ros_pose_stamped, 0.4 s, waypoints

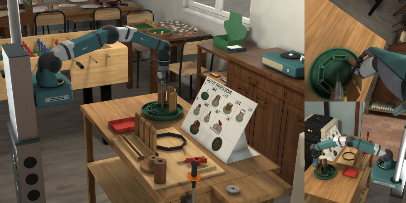R 694 76 986, -15 -58 -80, 19 77 -60, 0, tips 16 52 116, 16 77 108, 5 41 64. Base. Camera -367 -2143 1882, 38 85 -37, 91 -41 0
pose: {position: {x: 0.6936, y: 0.0758, z: 0.9856}, orientation: {x: -0.116, y: -0.941, z: 0.315, w: 0.041}}
gripper: {position: 0.0000}
thumb: {thumb_x: 0.0162, thumb_y: 0.0523, thumb_z: 0.1162}
index: {index_x: 0.0160, index_y: 0.0766, index_z: 0.1080}
middle: {middle_x: 0.0054, middle_y: 0.0413, middle_z: 0.0643}
base: {forward: 0.0000, left: 0.0000, turn_left: 0.000}

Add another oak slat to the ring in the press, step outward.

pose: {position: {x: 0.6924, y: 0.0755, z: 0.9758}, orientation: {x: -0.116, y: -0.941, z: 0.315, w: 0.040}}
thumb: {thumb_x: 0.0176, thumb_y: 0.0605, thumb_z: 0.1101}
index: {index_x: 0.0161, index_y: 0.0728, index_z: 0.1076}
middle: {middle_x: 0.0054, middle_y: 0.0411, middle_z: 0.0653}
base: {forward: 0.0002, left: 0.0000, turn_left: 0.000}
